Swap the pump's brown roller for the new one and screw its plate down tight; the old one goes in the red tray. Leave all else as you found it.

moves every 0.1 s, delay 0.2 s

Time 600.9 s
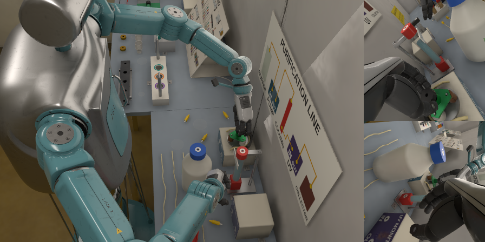C551 R534743381547588500499500600035t515522624i521572625m504571625e479671301 L552751451500600500473500596026t515474624i521433626m504433626e491684511

L500501501500485500500t500494498i500508498m500502499
L500501501501473500500t501488497i499511497m500504498
L500501501500467500500t502483495i499513496m500506497e495492515
L500501501500466500500t502485496
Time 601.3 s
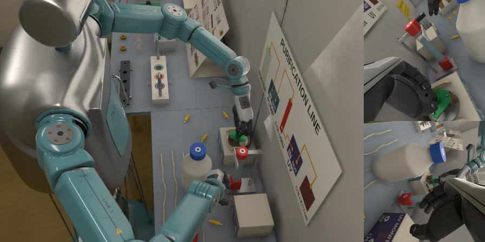C551 R534744381547588500499500600035t515522624i521572625m504571625e479671301 L552751451500600501459499591024t515473624i522434626m504434626e490684513

L500501501500466500500
L500501501500466500500
L500501501500462500500
L500501501500455500500
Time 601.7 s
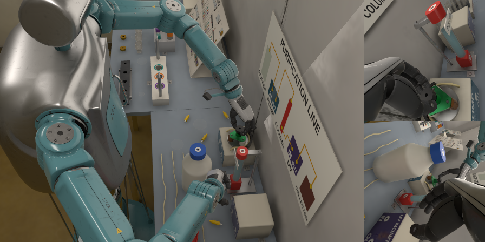C551 R534744381547588500499500600035t515522624i521572625m504571625e479671301 L552751450499600501422499562022t515472624i522435626m504435625e489681518

L500501501500448499500
L501501501501445499500
L501500501501444500500
L500500501501444500500e510512452
